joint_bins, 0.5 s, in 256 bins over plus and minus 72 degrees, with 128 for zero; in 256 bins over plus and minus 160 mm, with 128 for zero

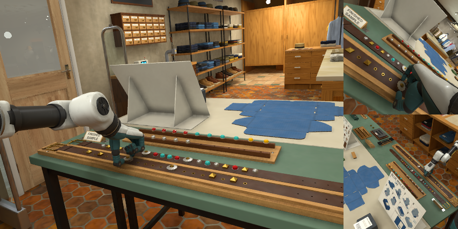R joints -21 60 104 44 -38 18, 399 -475 19, 5 0 -100, 100 2 5, 18, tips 17 24 106, 17 70 108, 6 43 73, -10 41 65, -22 40 58. Torso joints 418. Base. Camera -116 -975 343, 81 52 -27, 52 -85 -10

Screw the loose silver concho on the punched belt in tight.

151 129 107 199 101 25 49 128 128 128 128 128 128 128 128 128 128 128 128 129 128 129 128 128 128 128
